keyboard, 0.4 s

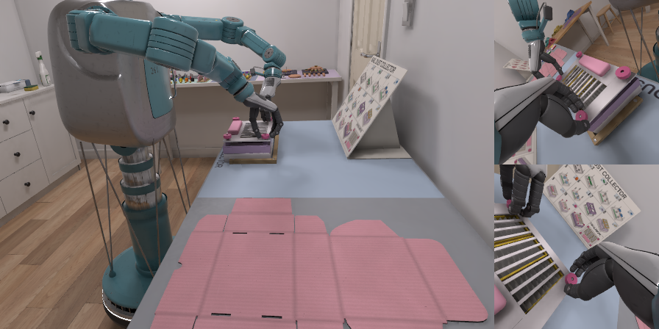R 37 327 1017, 0 100 0, 99 0 13, 25, tips 15 27 124, 23 67 125, 7 67 125. L 55 325 1213, 0 100 0, 22 0 98, 26, tips 16 -25 124, 24 -66 125, 6 -66 125. Base. Camera 418, -2 39 92, 100 6 0

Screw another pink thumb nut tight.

R> f2 x8 thumb 1 1 -1 index 0 -4 0 middle 0 -4 0 L> f2 x5 thumb 1 -5 -1 index 0 1 0 middle 0 3 -1
